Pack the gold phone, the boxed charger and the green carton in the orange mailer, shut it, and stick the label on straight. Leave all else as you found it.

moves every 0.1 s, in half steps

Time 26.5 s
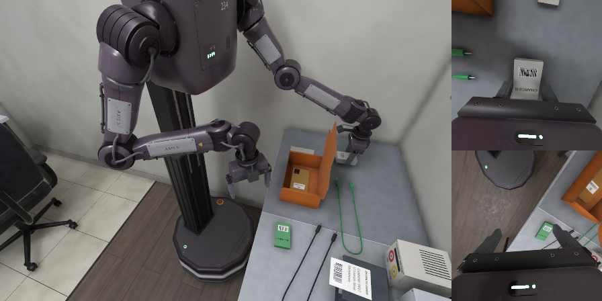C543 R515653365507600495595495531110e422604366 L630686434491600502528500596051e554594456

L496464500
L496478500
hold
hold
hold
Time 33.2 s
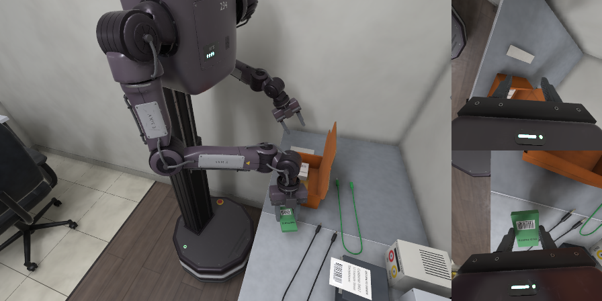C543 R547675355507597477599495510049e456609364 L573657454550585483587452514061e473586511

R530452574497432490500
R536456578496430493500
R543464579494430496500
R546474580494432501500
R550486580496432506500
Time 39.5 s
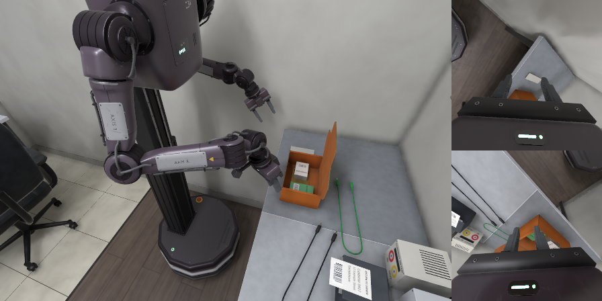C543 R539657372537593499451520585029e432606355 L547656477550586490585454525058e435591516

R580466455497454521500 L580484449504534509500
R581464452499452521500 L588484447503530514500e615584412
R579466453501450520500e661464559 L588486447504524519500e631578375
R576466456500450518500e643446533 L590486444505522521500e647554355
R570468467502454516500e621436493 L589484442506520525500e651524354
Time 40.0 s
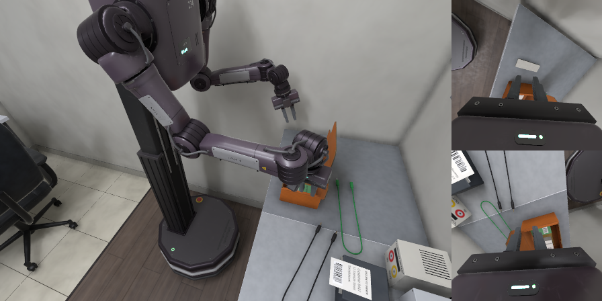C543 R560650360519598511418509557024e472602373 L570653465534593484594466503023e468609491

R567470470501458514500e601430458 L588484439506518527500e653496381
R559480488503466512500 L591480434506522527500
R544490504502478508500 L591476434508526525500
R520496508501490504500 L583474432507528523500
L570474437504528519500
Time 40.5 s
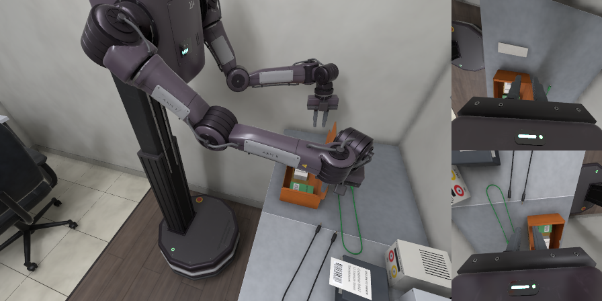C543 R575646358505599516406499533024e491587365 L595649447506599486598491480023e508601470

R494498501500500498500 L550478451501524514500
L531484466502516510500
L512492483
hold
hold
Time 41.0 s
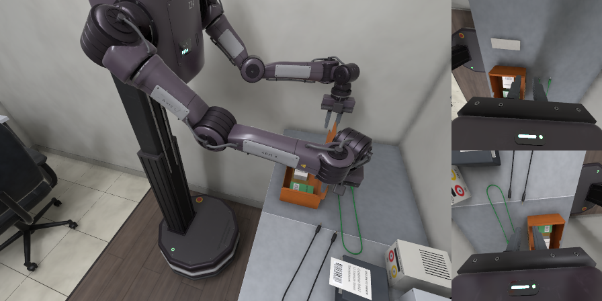C543 R575646358506599516406500533024e490587365 L603646438496599487595500467023e522591468

hold
hold
hold
hold
Le516488509
hold
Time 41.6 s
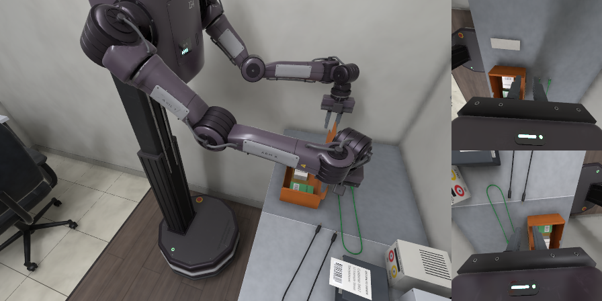C543 R575646358506599516406500533024e490587365 L603646438496599487595500468023e523591469

Le518486508
hold
hold
hold
R499512515500500500492 L491512488498502500492
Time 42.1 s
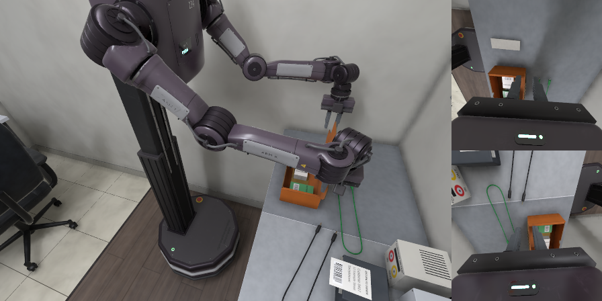C543 R575646358506599516406500533024e490587365 L603646438496599487595500468023e524590469

R502526528 L486526476
R505528530 L486530476
R504522526 L489522480
R502512516 L491512490500500500492
hold
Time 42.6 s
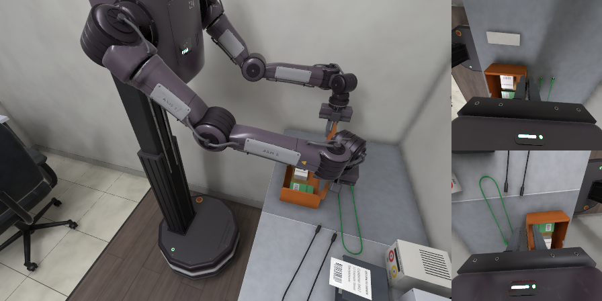C543 R577652364506599516406500533024e490588365 L601653433495599487594500467005e524591470

hold
R494496501502500500484
hold
R496498501
hold
R496498501500502498500 L496498499500498498500
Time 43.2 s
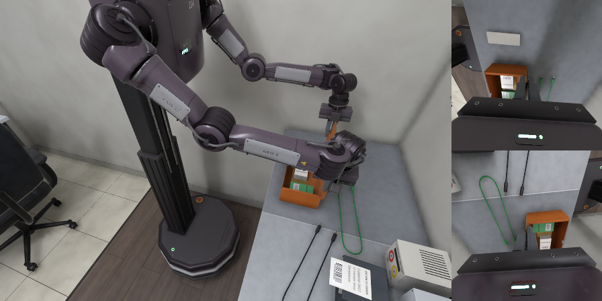C543 R577652364506598517406500533002e490588365 L601653433495599487594500467005e524591470

R491498504499512496500 L488498501497488497500
R483498506498528492500 L479498505497474495500
R474500512497544488500 L471498507492458492500
R469502515499554486500 L462500505483446490500
R468504520501560485500 L457504502475440487500
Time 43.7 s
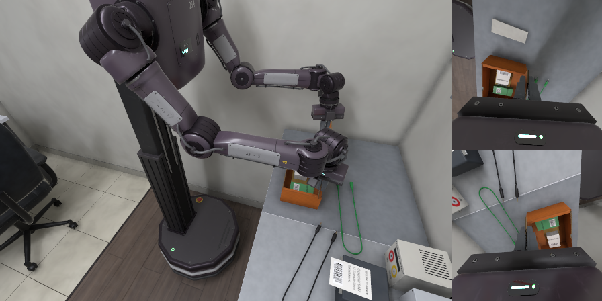C543 R572652366518598512420508560002e477599370 L596653434507598480600493497006e510600471

R470504521503564485500 L459506499468438485500
R474504522503564487500 L464506496464440486500
R481504523506564490500 L467506491464440488497
R488504521509564494500 L472506486467440489500
R493502522509562496500 L476504483469440489500e411510523
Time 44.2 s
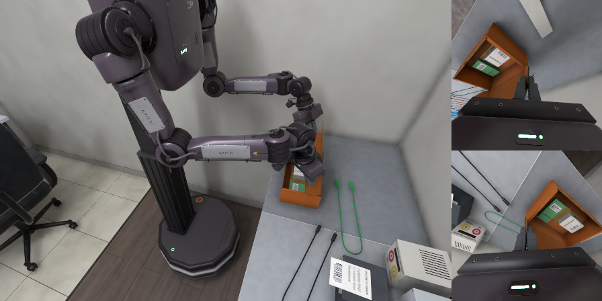C543 R567654372533594500470511595002e459607370 L586654433535586463583490555006e482610476

R495500524510562498500 L479504480470438486500e417504521
R497500523512562497500 L483502479472438486500e428498519
R499502521512560497500 L485502479476442487500e448496504
R500502518510554498500 L485502479481448488500e462494486
R497504513506538492500 L484506485485462487500
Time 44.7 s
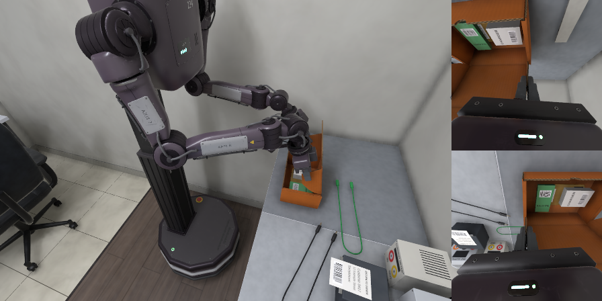C543 R566654379534593490526501597002e458607368 L582655428564572473540499592002e464609479

R492508510501524485500 L484512491488478482500
R482516510494512473500 L481522498487490470500
R476524512487502460500 L477532505484496458500
R474530512484500457500 L475540508483500453490
R478532509484500458500 L479540507484502457500
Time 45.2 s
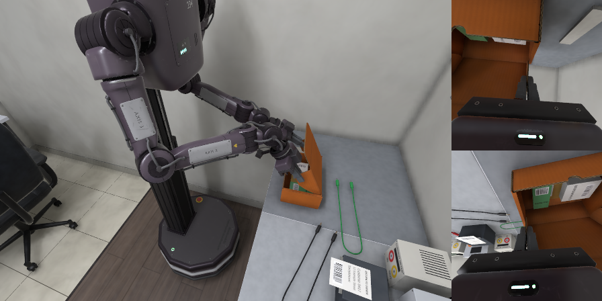C543 R562660381560577479536497593002e450604352 L577660428586544473530502595002e454607482

R485524506487498468500 L487534505488504468500
R490516502490496482514 L493526504495504479500
R496506501494498493500 L497516503
L498510500500502500500
hold
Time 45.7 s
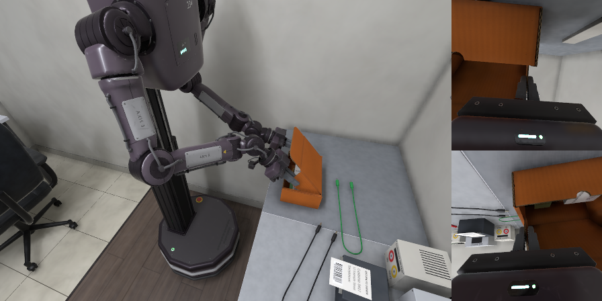C543 R560664381573564475534499594013e450603349 L575664429592524469532501595002e455607484

hold
hold
R495496505
R474478510498498500500
R454458515493492504540
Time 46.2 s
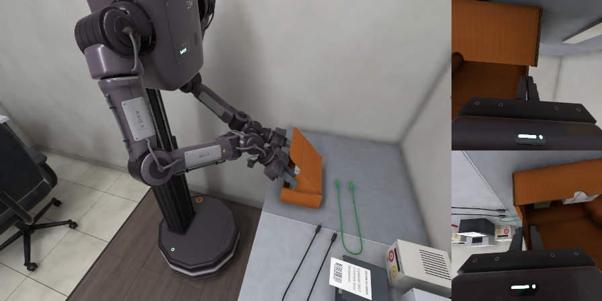C543 R558662382572564475533499594016e449603348 L575664429592524469532501595002e455607484

R457436516483476514540
R471420517471462525540
R485414514464454531540
R493418514464452533540
R497420515464452533528
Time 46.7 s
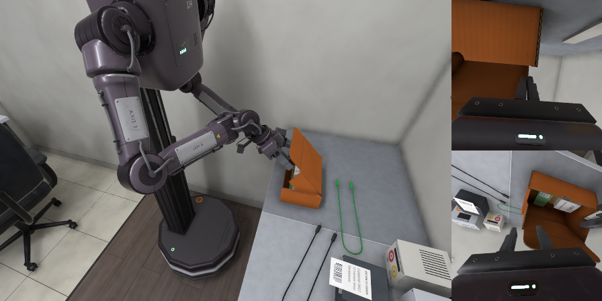C543 R550644386566573480502524597041e449597338 L575664429592524469532501595002e455607484

R500424516464452533500
R516438525468450530500
R535456535470448530500
R549472544472448529500
R558480548474446529500
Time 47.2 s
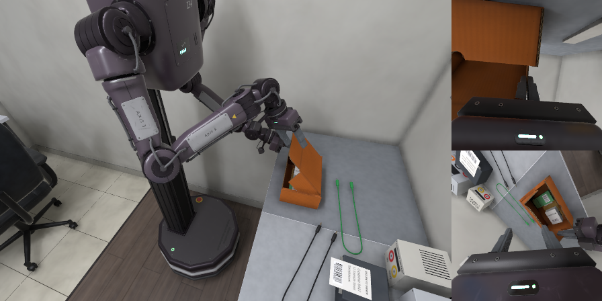C543 R557627394549586485444545570062e457604355 L575664428592524469532501595002e455607484

R559496544478446528500
R556510536479448525500
R542518523484458520500
R527518512491470512500
R512512506497486505500
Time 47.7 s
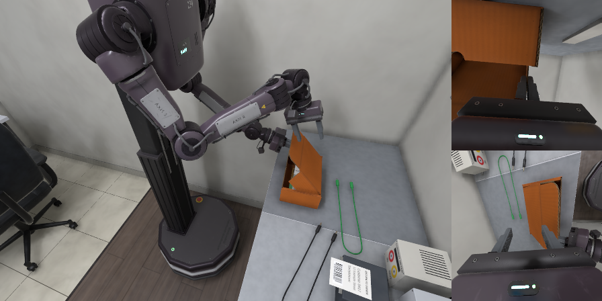C543 R570630402536593488413538532062e471602372 L575664429592524469532501595002e455607484

hold
R498498500500500500500
hold
R496500501
R488512503500498500500
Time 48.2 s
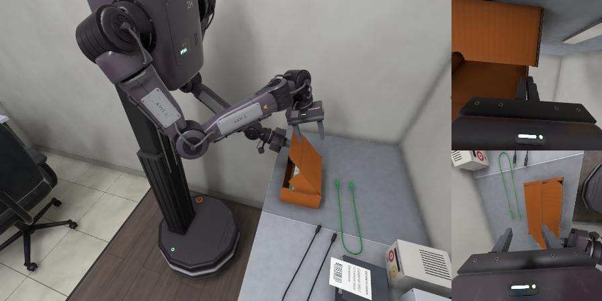C543 R571630402535593488412537530062e472602373 L575664429592524469532501595002e455607484

R477526507
R470536511
R466542512
R473552508
R484562504
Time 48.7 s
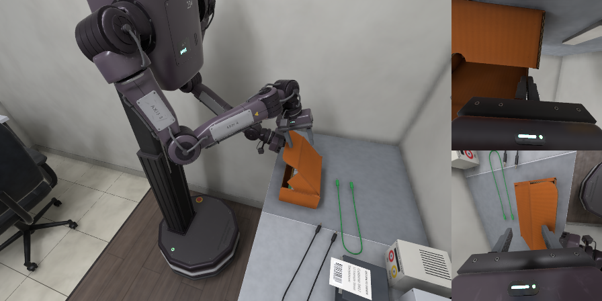C543 R564638404536593488412537529062e466604369 L575665429592524468532501595002e455608484

R500564498
R511556493
R517542492
R515528493
R500498498
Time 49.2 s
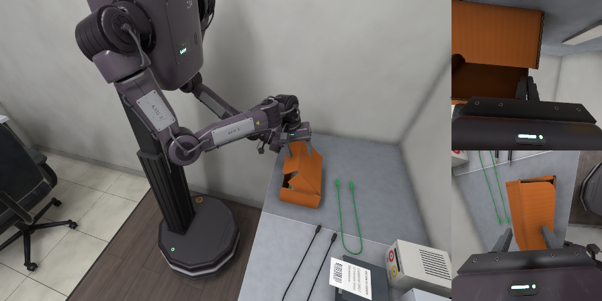C543 R565651404535593489412536529062e467604368 L575665429592524469532501595002e456608484

R486480503498500499500 L498500499499500504512
R486480503
hold
hold
hold
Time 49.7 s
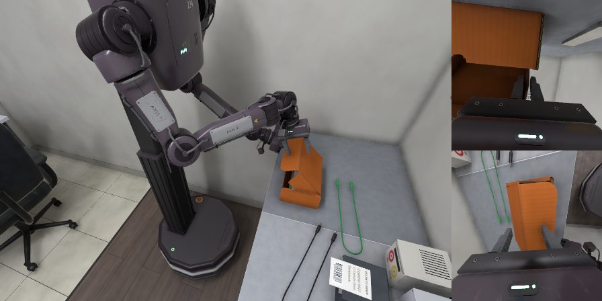C543 R564648405535593488412537529062e466604368 L575665429592525469532501595014e455608484

hold
L493496504500500500540
L464490514502500500540
L439484530505502503540
L457490561511508520540
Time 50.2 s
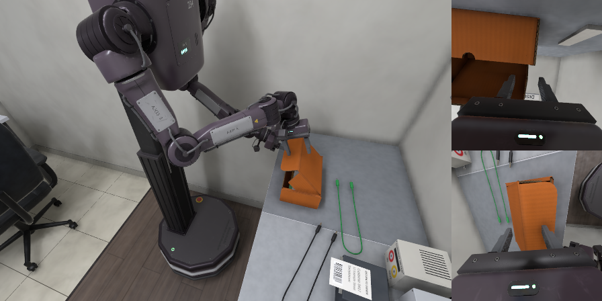C543 R564648405535593488412537529062e466604368 L568664432591527469533500595054e449605488

L497500583517514537540
L539510573516516542540
L565518549514512536540
L569520515509506521539
L555518489
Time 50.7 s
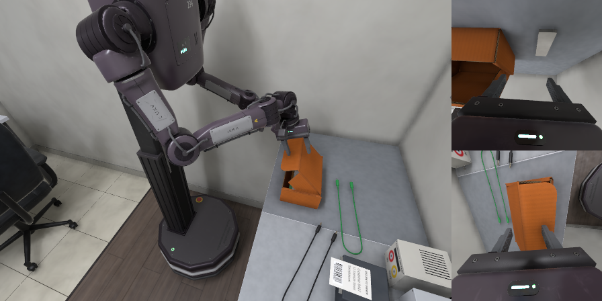C543 R564648405535593488412537529062e466604368 L576666447575556465542500591086e458607500

L527508485500500502500
hold
hold
hold
hold
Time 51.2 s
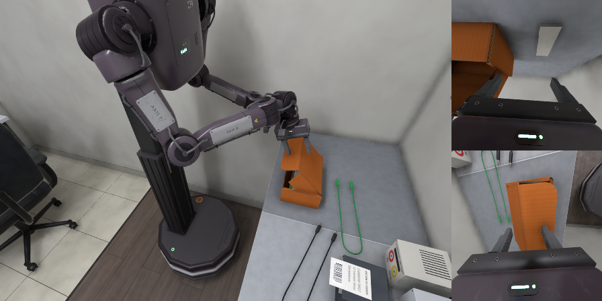C543 R564648405535593488412537529062e466604368 L582668445574557465543501590104e462608499

hold
hold
L499506494502502500500
L498514492
L499518494
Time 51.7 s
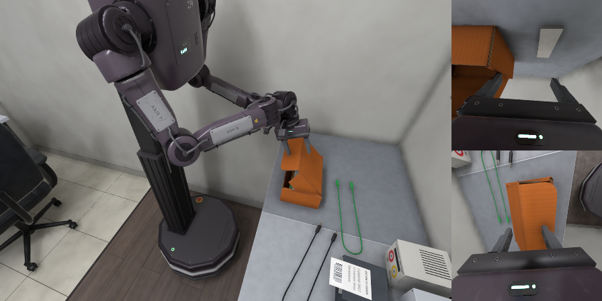C543 R564648405535593488412537529062e466604368 L582670444574558465543500590104e463608498

R500502498 L497516497500502500500
R504514501 L496512499
R512528506500502500500
R519538510502502501500
R525542511503502505500
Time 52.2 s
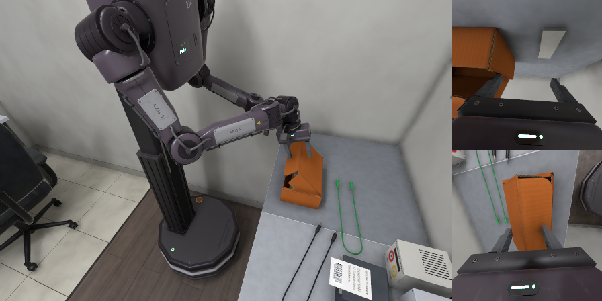C543 R566655406533594488411535530062e468603369 L582671444574556463544501590104e464608498

R521544510504500509500
R512546509504500509500 L496510501
R499546506500500498500
R491542504495500487500
R485534499499500494500
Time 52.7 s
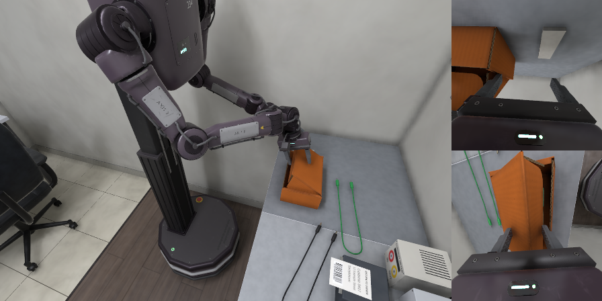C543 R567666408534593488411536530063e471602371 L582671444574556463544502590104e464608498

R487526499504500509500
R487520499507502521500
R484516502508500525507
R477510505506500517500
R469508507502500508500
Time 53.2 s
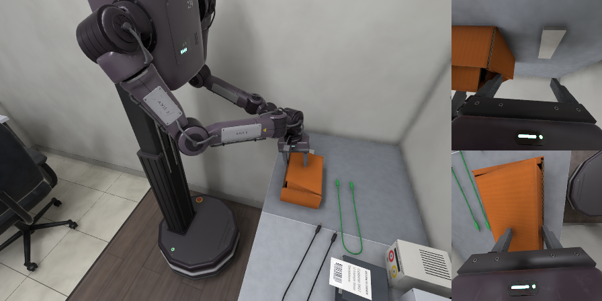C543 R564669409521598493408522532069e472602376 L583671444574556463544502590104e464608498

R472514504497500497500
R484526502496500491500
R490530500495500489500
R494526499496500491500
R495520497499500494500
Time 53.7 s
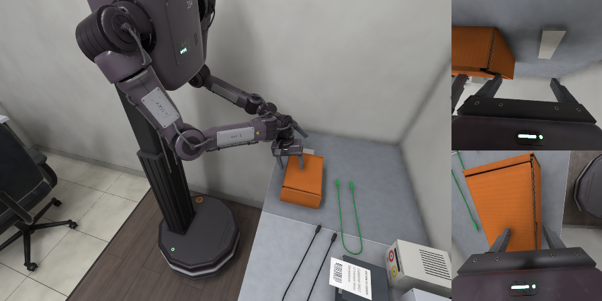C543 R562675410529595490410531531070e469603372 L582671444574556463544502590104e464608498

R495516497
hold
hold
hold
R490470494500500500468 L498480499511504502460
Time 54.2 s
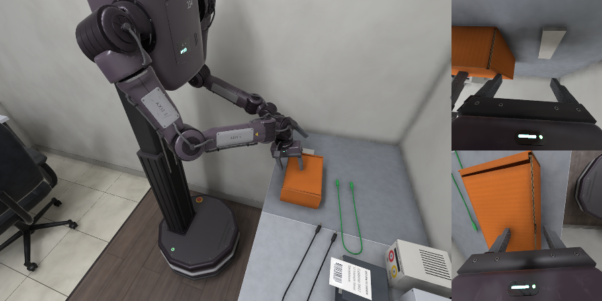C543 R561675410530595490410532531070e469603372 L582671444573557463544501590104e464608498

R487440480498500499500 L498456492517508502460
R497436435496502491500 L507458478531520503460
R508452391494502485500 L511482469547534508500
R512474366494502481500 L516492463552540511460
R513492360491502479500e461490429 L516496461550542511460
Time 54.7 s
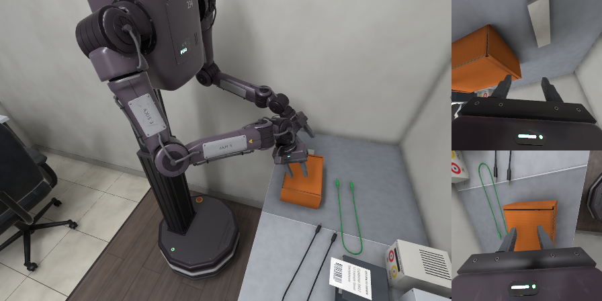C543 R563663385541590485415544530038e460604358 L585664437560574469567475570064e474608501

R511498360491502479500e460486433 L514494464548544512460
R507496361493504479500e464482434 L513494466546546514460
R505498363494504481500 L513492466542548515460
R503500362492502481500 L513492466540550515460
R501502360491502479500 L513492466537552518473
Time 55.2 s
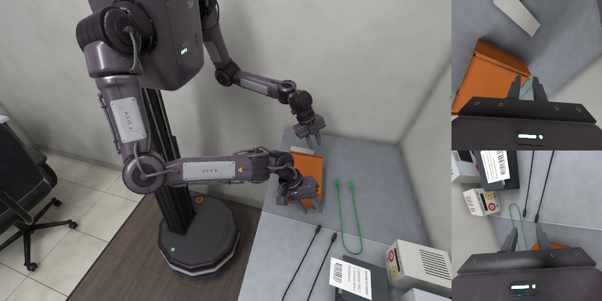C543 R565663351555581478424559529038e450599340 L589663428540590480590465525024e497606494

R495506362493502479500 L512492464534552521500
R491506364493502479500 L512490464530552522500
R489506373494502481500 L511490469527550520500
R492504401494502485500 L507492478520540516500
R493502434496502491500 L505494487513528511500
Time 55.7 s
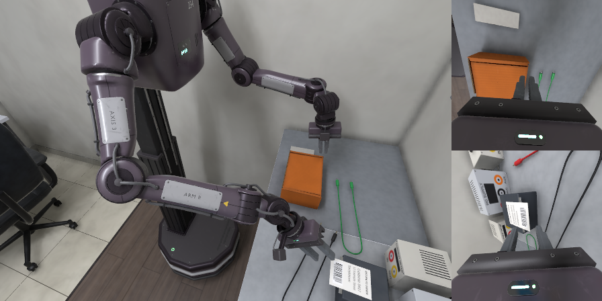C543 R564666314568568472437573526038e442593330 L593661418515599494594484471007e516598476

R495500470 L501496496507514504500
R498496492498500499500
R499496504
hold
hold
hold
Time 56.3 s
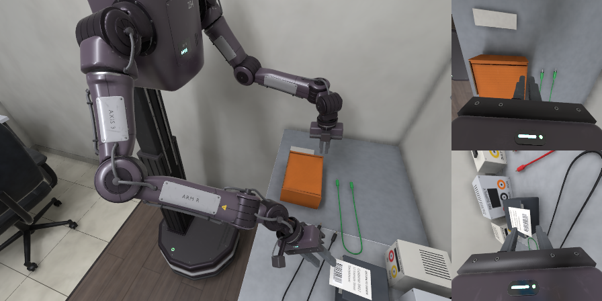C543 R563665312569567471438574525038e442592330 L593661418514599496593486467007e518596474

R501498504 L499500502
R501498504 L499500504
hold
hold
hold
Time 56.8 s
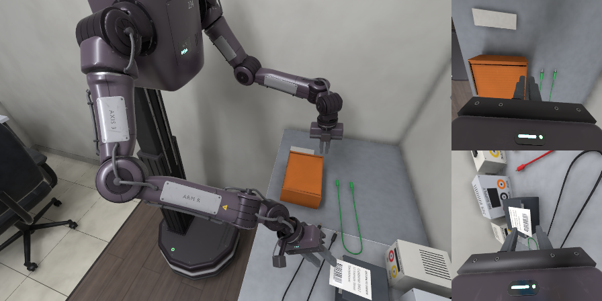C543 R564666312569567471438574525038e442592330 L594661418514599496593486467007e518596474

R514514497500500500495
R531528491
R537532490
R531526491
R516514496
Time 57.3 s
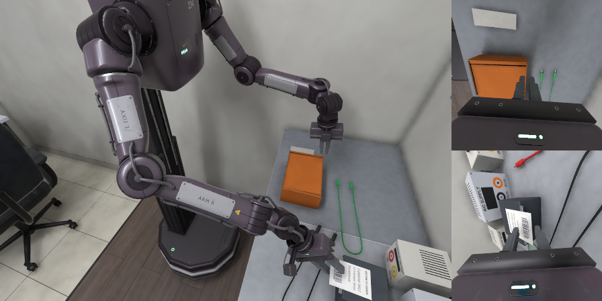C543 R570672310569567472438574525033e452594334 L594661418514599496593486467007e518596474

L497498503
hold
R496498501500500498467
hold
hold
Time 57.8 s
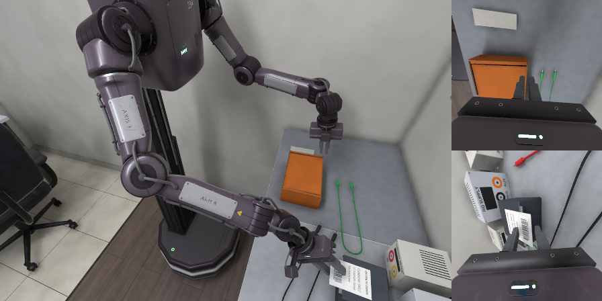C543 R571673309569567472438575525031e453594334 L594661418514599496593485467007e518596474

hold
L499498502
hold
R496522501 L504502499500500502500
R498506500501500504500
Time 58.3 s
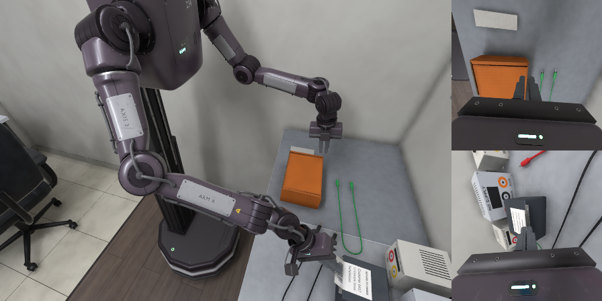C543 R572670309571564471441577525000e453594334 L593661419514599496593486467007e519595474

R500486500500500498500
R504456499494500485500
R510424498490500474500
R506430499490500474500
R502452501491500479500 L495498505
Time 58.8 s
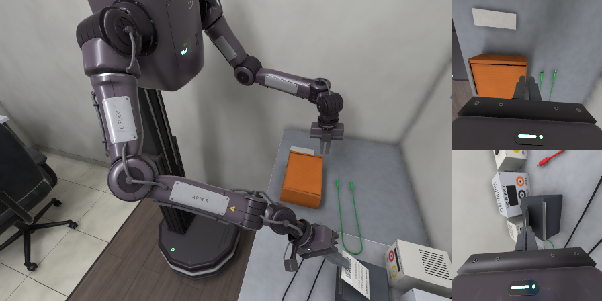C543 R573658308579551467453586520000e446593332 L594661418513599496593486467007e519596474

R502474501
hold
R500498500500500498500
hold
hold
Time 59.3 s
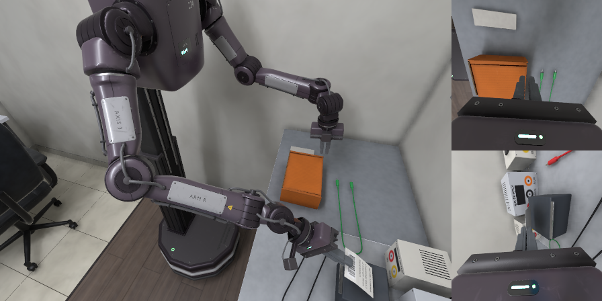C543 R574655308582547466457588518000e446593332 L594661418513599496593486467007e519596474

hold
hold
R499496502
hold
hold
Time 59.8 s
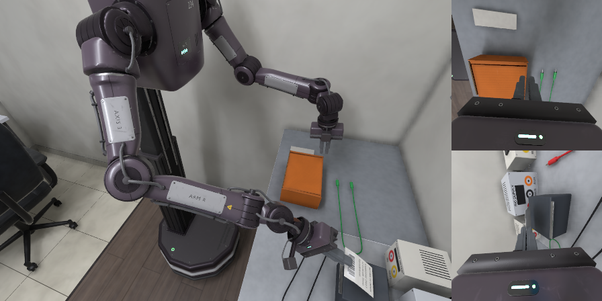C543 R574655308582547466457588518000e445593332 L594661418513599496593486467007e519596474

hold
R473496527
R447496555498498500500
R424496579
R412492592500498500500
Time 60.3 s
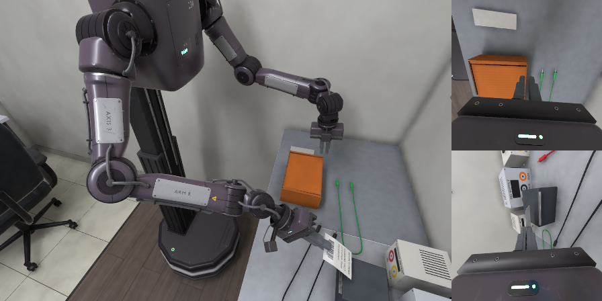C543 R564655318582547467457588517000e436593331 L594661418513599496593486467007e518596474

R406494600
R406496602
R408496601500498498500
R408496601
R406494600500498500500
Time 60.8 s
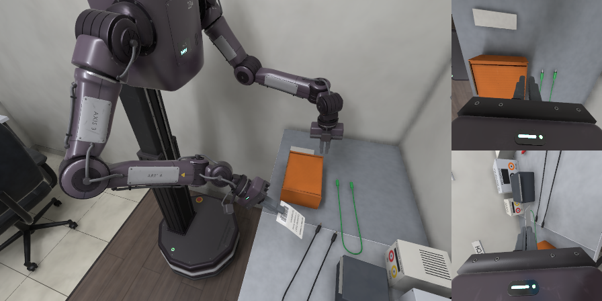C543 R536653348583547469456588517000e419592333 L594661418513599496593486467007e519595474

R406494600
R406496602498498499500
R407496604498498499500
R418496605
R439498609500498500500
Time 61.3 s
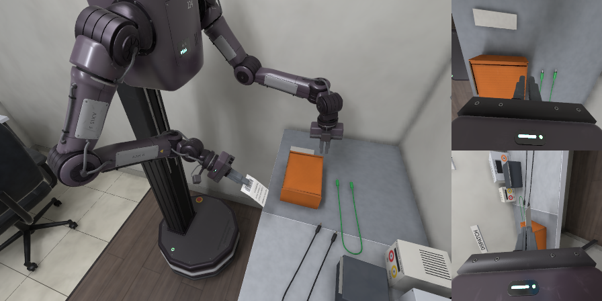C543 R512652376583547470456588516000e406594345 L594661418513599496593486467007e519595474

R506500597
R576502579
R617504561e583556573
R626504549e595546564 L501500498
R627504545 L495500477
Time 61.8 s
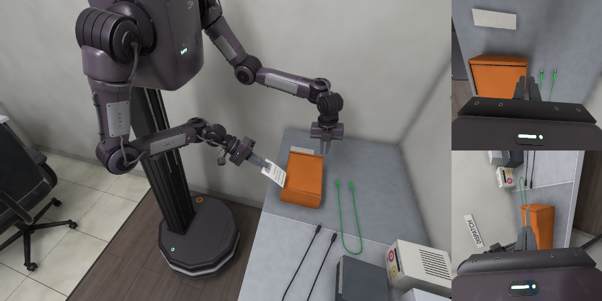C543 R536653394583547470456588515000e420607365 L594661418513599496593486467007e519595473

R623504543 L485498454
R619502542 L479498435
R614502539 L479498425
R591504530 L483500436
R560502521 L490498457
